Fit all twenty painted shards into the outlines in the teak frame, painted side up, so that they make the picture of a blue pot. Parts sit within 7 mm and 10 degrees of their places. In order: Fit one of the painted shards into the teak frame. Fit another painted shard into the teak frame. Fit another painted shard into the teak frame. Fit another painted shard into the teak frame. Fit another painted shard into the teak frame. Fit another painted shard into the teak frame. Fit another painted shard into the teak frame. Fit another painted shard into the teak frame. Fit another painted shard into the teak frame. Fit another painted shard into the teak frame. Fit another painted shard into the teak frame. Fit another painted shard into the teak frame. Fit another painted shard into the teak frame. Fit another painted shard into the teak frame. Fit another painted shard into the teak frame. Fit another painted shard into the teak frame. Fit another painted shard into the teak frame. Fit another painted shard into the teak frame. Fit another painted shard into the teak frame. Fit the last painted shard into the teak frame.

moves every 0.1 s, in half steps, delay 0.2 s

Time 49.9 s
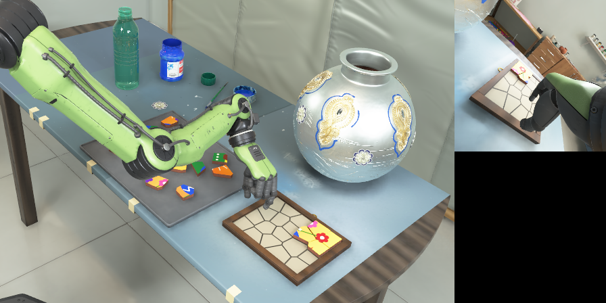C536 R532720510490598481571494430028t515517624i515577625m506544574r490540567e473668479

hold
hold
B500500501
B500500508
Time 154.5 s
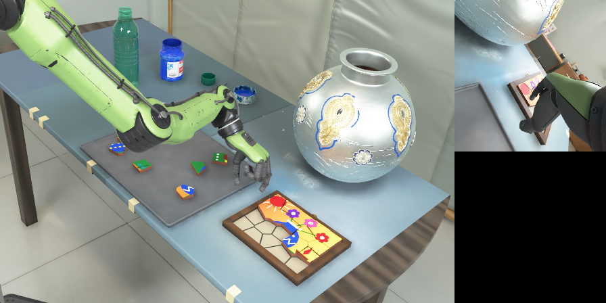C536 R529720525498597476594494466033t515514624i515580626m506543574r490540566e470656482

hold
hold
B500500504
B500500516
R499498501 B500500535
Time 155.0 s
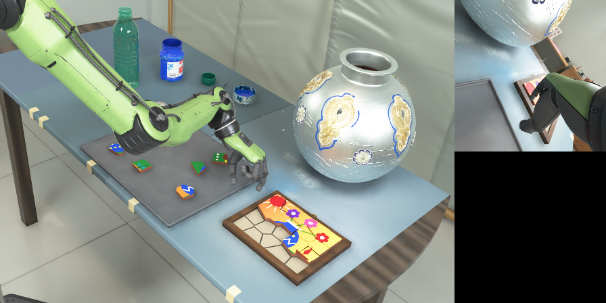C536 R528721526498597477595495468033t515514624i515580626m506543574r490540566e470656482

R499498504 B500500552
B500500561
R497498503 B500500560
B500500551
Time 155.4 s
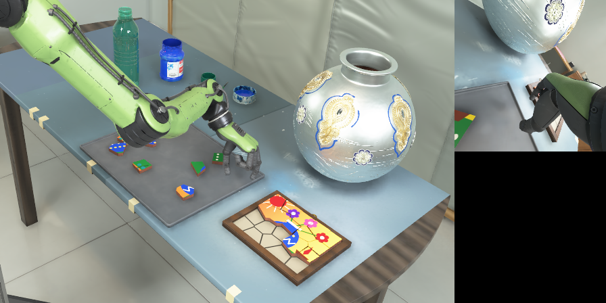C536 R521721544500597477598495479032t515514624i515580626m506543574r490540566e468656496

R500500497 B500500535
B500500516
R503500497
hold
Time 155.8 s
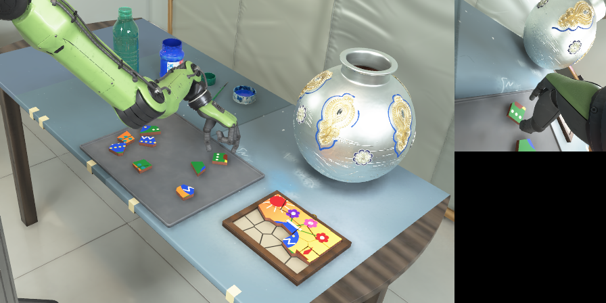C536 R510721564503597477600495492032t515514624i515580626m506543574r490540566e465656507

hold
hold
hold
R501522499500502503500
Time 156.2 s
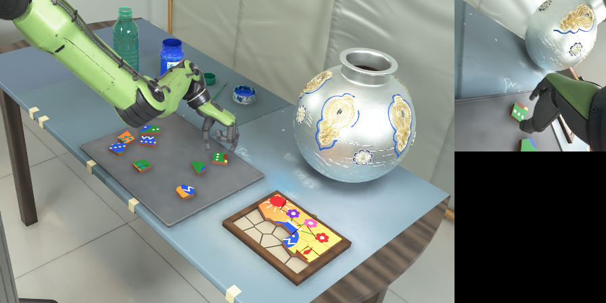C536 R511721563504597477600495492032t515514624i515580626m506543574r490540566e465656506

R504540499500502506500t500503500i500497500
R504538499500502506500t500504500i500495500m500500499r500500499
R501524499503500503500t500503500i500497500m499500500
R500512500t500510500i500495500
